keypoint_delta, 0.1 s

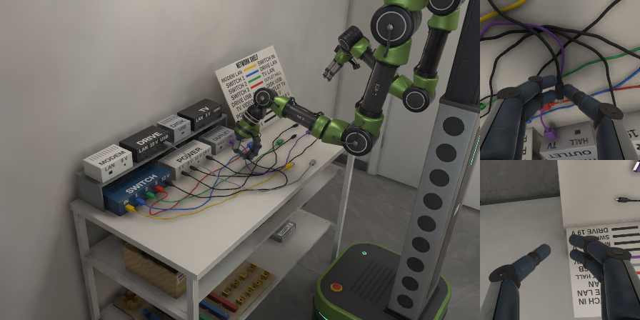R 413 794 2050, -36 90 27, -60 0 -80, 25, tips 0 -21 146, 12 20 146, -12 21 147. L 53 932 1589, 3 99 13, -92 8 -38, 6, tips 0 11 144, 12 -13 146, -12 -11 146. Base. Camera 1764, 2 51 86, 100 -3 0

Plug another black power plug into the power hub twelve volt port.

R500500500503500504497500497t500500500i500500500m500500500 L419501467503499498486500504t500485492i500514494m500515493
